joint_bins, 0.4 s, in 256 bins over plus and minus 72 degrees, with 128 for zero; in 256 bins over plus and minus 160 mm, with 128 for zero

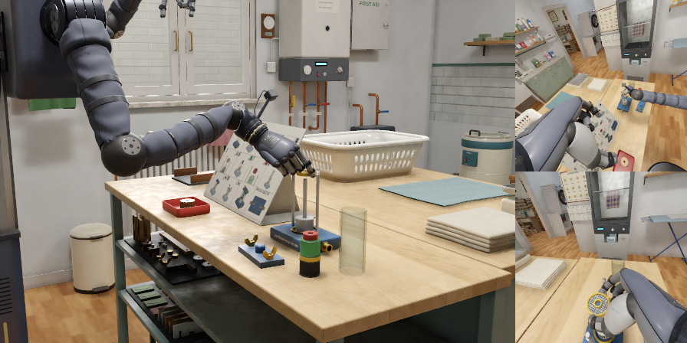R joints 1 30 -2 107 -17 -81 120, 523 -469 186, 66 -9 -75, -13 -99 0, 26, tips 16 18 124, 16 72 125, 7 45 62, -10 43 56, -22 42 51. L joints 95 28 -53 104 100 -85 40, 424 -7 592, -26 -23 -94, -67 75 0, 47, tips 15 -4 125, 15 -89 126, 6 -43 74, -10 -40 66, -21 -39 59. Torso joints 924. Camera -324 -1482 436, 56 81 -19, 82 -57 0

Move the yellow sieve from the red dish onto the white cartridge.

127 128 127 126 128 131 131 28 128 128 128 128 128 128 128 128 128 128 128 128 128 128 128 128 128 128 128 128 128 128 126 128 128 128 128 128 128 128 128 128 128 128 128 128 128 128 128
